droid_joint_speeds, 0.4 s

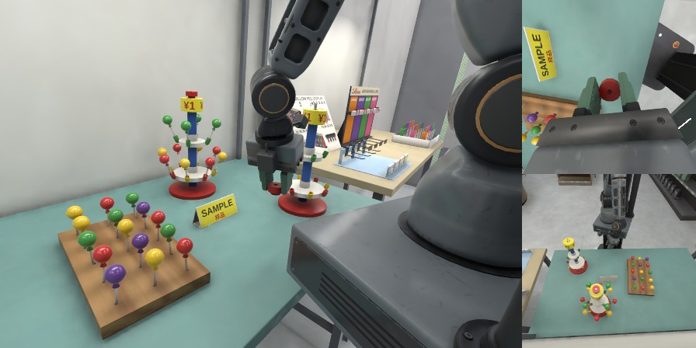R joints -30 18 137 -38 30 -61, 353 105 165, 16 -26 -95, -81 -58 3, 31. Torso joints 536. Base. Camera -72 400 365, 81 -49 -34, -49 -87 7

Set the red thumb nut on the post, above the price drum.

[0.63, -0.45, -0.09, 0.38, 0.09, -1.41, 1.00, 0.000, 0.000, 0.000, 0.000]
